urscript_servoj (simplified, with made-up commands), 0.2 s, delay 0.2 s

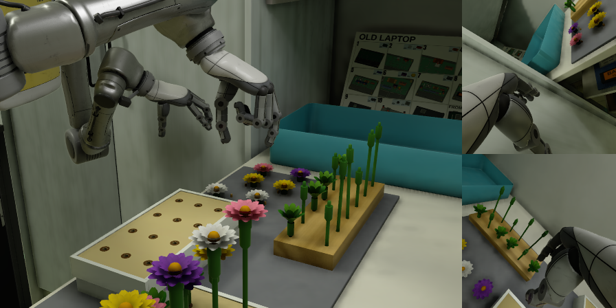R joints 66 62 -50 107 -123 83 -120, 631 -206 196, -1 0 -100, 100 -7 -1, 37, tips 13 14 134, 16 87 136, 6 47 80, -10 44 71. L joints -1 7 -45 139 -51 -110 26, 396 206 72, 11 37 -92, -95 -24 -21, 104, tips 9 10 133, 25 -112 135, 6 -113 135, -11 -113 131. Torso joints 713. Base. Camera 769 -1013 459, -19 92 -34, 98 20 -1
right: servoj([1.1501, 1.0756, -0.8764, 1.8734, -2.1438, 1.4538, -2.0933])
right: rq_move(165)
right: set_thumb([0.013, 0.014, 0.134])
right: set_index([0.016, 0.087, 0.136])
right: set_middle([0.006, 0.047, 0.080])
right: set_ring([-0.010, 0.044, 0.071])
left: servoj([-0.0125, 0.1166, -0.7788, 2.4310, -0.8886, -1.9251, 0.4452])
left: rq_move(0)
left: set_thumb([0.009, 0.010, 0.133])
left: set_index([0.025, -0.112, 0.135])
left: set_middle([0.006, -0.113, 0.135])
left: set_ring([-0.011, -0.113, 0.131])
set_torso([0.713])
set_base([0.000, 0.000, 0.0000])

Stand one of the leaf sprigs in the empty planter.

right: servoj([1.0986, 1.0237, -0.9147, 1.6486, -2.2094, 1.2937, -2.2035])
right: rq_move(191)
right: set_thumb([0.013, 0.018, 0.134])
right: set_index([0.017, 0.080, 0.135])
right: set_middle([0.007, 0.047, 0.079])
right: set_ring([-0.011, 0.044, 0.071])
set_base([0.000, 0.000, 0.0001])
